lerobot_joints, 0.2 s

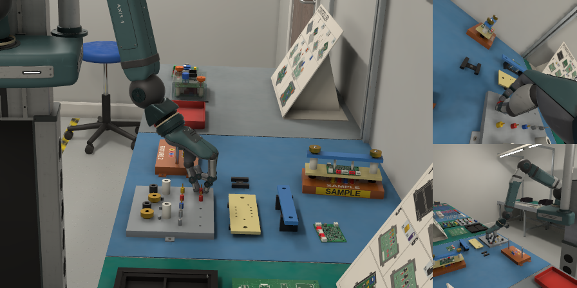R joints -59 51 114 -26 0, 325 474 31, 3 6 -100, 51 86 7, 0, tips 15 36 125, 16 57 126, 6 43 74. Torso joints 748. Base. Camera 1737 320 679, -93 12 -36, 11 99 4
{"j1.pos": -59.2, "j2.pos": 51.3, "j3.pos": 113.8, "j4.pos": -25.9, "j5.pos": 0.1, "grip.pos": 0, "thumb_x.pos": 15.0, "thumb_y.pos": 36.1, "thumb_z.pos": 125.0, "index_x.pos": 16.1, "index_y.pos": 56.8, "index_z.pos": 126.2, "middle_x.pos": 6.2, "middle_y.pos": 43.3, "middle_z.pos": 73.9, "t1.pos": 747.6, "forward.pos": 0.0, "left.pos": 0.0, "turn_left.pos": 0.0}

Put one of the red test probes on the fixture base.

{"j1.pos": -59.2, "j2.pos": 51.4, "j3.pos": 113.8, "j4.pos": -25.9, "j5.pos": 0.1, "grip.pos": 0, "thumb_x.pos": 17.0, "thumb_y.pos": 48.1, "thumb_z.pos": 120.0, "index_x.pos": 18.1, "index_y.pos": 45.8, "index_z.pos": 121.2, "middle_x.pos": 6.2, "middle_y.pos": 43.3, "middle_z.pos": 70.9, "t1.pos": 747.6, "forward.pos": 0.0, "left.pos": 0.0, "turn_left.pos": 0.0}
